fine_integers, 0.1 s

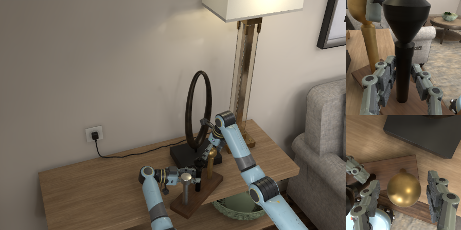R 751 -101 940, 27 9 -96, 41 -91 3, 72. L 697 -14 868, -24 -96 -17, -97 24 -1, 25. Camera -427 570 2100, 75 -31 -58, -38 -93 1
75067,-10144,93997,-30091,-6597,-4448,7206,69689,-1406,86847,11279,-14554,9643,2503

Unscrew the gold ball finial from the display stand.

74756,-10148,93699,-30113,-6420,-4227,7200,69592,-1376,87261,11152,-14470,9751,0
